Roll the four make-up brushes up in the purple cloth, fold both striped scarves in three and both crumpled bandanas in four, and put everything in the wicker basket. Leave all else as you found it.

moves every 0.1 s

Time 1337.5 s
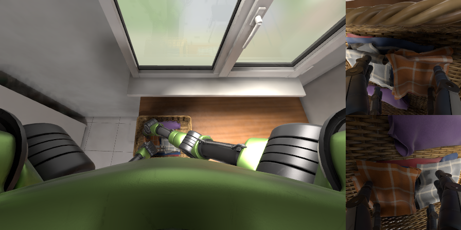C569 R466759308529596493596472507126t500425645i512574646m488574646e523648275 L466759286530595512405529510126t500575646i512426647m488426647e421649226 E500569

hold
Lt500499499
hold
R501501499501499499500 L500500499
R500502499 L499500499
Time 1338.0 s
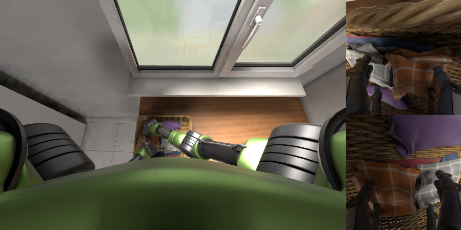C569 R466759308529595494596471508126t500425645i512574646m488574646e523648275 L466759286530594512405529510126t500574645i512426647m488426647e421649225 E500569

R498501499 L498500499
R497501499 L497500500t500501501
R496501499 L495500500
R495501499 L494500500
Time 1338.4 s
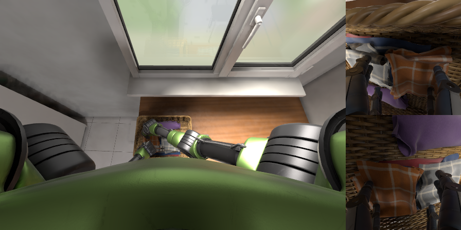C568 R464759308529596494596472508126t500426646i512574646m488574646e521647276 L464759286530594512405529510126t500575646i512426647m488426647e422649224 E500569

R494501499 L493500499
R495501499t500499500 L494500499
hold
hold
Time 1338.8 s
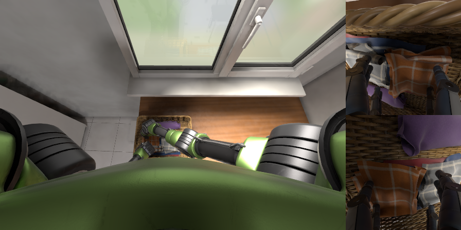C568 R462759308529596494596472508126t500426646i512574646m488574646e518645277 L462759286530594512405529510126t500575646i512426647m488426647e423648222 E500569

Lt500501499
R501501499t500498499
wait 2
R499500499t500498499 L499500500
R497500499 L497500500
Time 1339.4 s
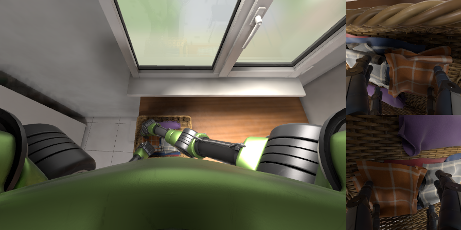C568 R462759308529596494596472508126t500425646i512574646m488574646e518645277 L462759286530594512405529510126t500575645i512426647m488426647e423648222 E500569

R496500499 L495500499
R495500499 L494500499
R495500499 L494500499
R495500499 L494500499
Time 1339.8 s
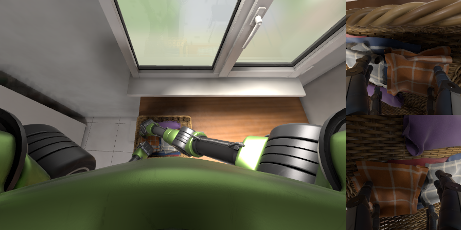C568 R460759308529596494596472508126t500425645i512574646m488574646e515643279 L460759286530594512405529510126t500575645i512426647m488426647e424648220 E500569

R497500499
hold
R500500499
hold
hold
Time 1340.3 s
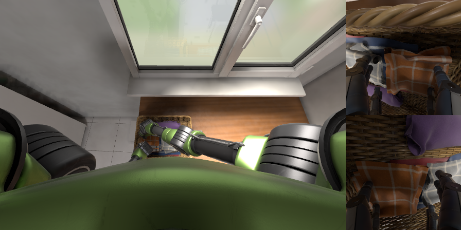C568 R459759308529595494596471508126t500425645i512574646m488574646e513642280 L459759286530594512405529510126t500575645i512426647m488426647e425648219 E500569

hold
R501496499 L501496500
R502492499 L502492500
R503484499 L503484500
R505478499t500501500 L505478499
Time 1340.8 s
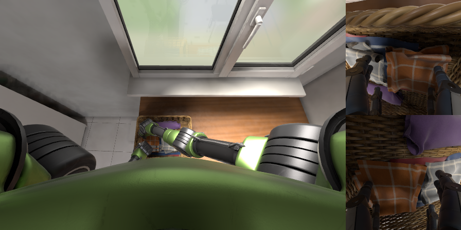C569 R459758308529595494595471508126t500424645i512574646m488574646e517645277 L459757286531594512405530510126t500575645i512426647m488426647e425647218 E500569

R507473500500501502500 L506473499501500502500
R508470501500501504500 L507471498500500503500
R508469501500500505500 L508470497500500504500
R508469502500500505500 L509470497500500505500
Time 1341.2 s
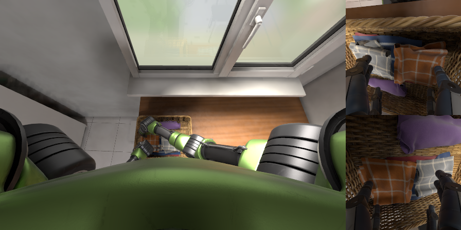C568 R461749309527596494596474507126t500425645i512574646m488574646e528651271 L461749286529595512404527510126t500575645i512426647m488426647e419645218 E500569

R509469502500500505500 L509470496500500505500
R510470503500500505500 L510471496500500504500
R511470502500500505500 L510471496500500504500
R512471502499500505500 L511471497500500504500
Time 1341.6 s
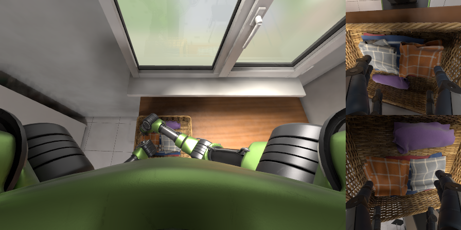C569 R464737309520598494598481507126t500425645i512574646m488574646e537654266 L464737285523597513403522509126t500575645i512426647m488426647e412644221 E500569

R514471501499500505500 L512471497500501504500
R514472501500500504500 L513472496500500504500
R514473502500500504500 L513473496500500503500
R514475502500500504500 L513475497499500503500
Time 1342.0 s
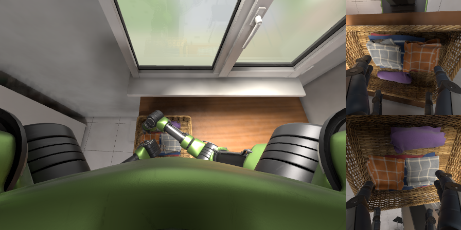C568 R468727310514599494599486507126t500425645i512574646m488574646e544655262 L468727284518597513402517510126t500575645i512426647m488426647e408645227 E500569

R513480501 L511480498499500503500
R510485500500500502500 L508485498
R506491499 L505491498
hold
